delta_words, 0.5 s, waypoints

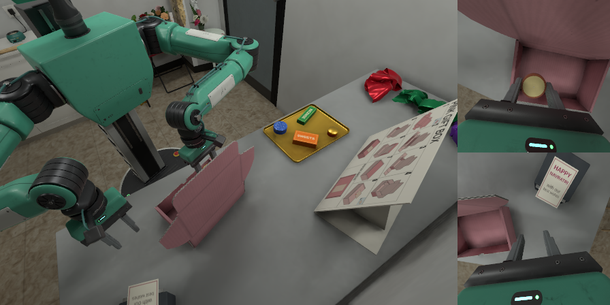R -300 515 185, 14 98 -11, -65 1 -76, 41. L -115 570 404, 16 98 -13, -65 1 -76, 51. Base. Camera 695, -7 77 63, 100 9 0

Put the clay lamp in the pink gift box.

R right 0 L left 59 down 4 near 44 tipaway 0 close 4 B500500500
